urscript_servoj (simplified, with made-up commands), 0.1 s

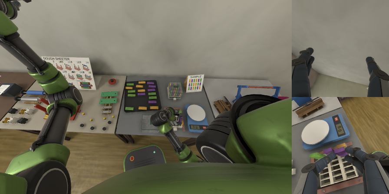R joints -24 -25 134 -61 -98 -157, 281 -309 93, -25 -63 -74, -87 48 -11, 21, tips 0 -20 146, 12 20 146, -12 17 146. L joints 11 63 114 -4 -110 -7, 714 346 728, 94 17 28, 26 16 -95, 126, tips 0 75 145, 12 -74 147, -12 -74 147. Torso joints 589. Base. Head -14 57. Camera 101 -16 781, 53 -13 -84, -24 -97 0
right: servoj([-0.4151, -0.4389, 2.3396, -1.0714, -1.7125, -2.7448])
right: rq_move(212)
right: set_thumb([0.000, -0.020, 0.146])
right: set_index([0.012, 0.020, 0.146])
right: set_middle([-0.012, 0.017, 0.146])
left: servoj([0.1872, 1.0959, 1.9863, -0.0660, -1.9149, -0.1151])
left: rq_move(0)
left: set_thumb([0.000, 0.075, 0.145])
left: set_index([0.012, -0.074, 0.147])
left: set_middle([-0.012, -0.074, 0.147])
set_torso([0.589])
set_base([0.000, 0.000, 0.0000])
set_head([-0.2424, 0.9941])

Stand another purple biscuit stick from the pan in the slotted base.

right: servoj([-0.4336, -0.4612, 2.3306, -1.0853, -1.6995, -2.6936])
right: rq_move(243)
right: set_thumb([0.000, -0.017, 0.145])
right: set_index([0.012, 0.015, 0.145])
right: set_middle([-0.012, 0.018, 0.146])
set_head([-0.2397, 0.9936])
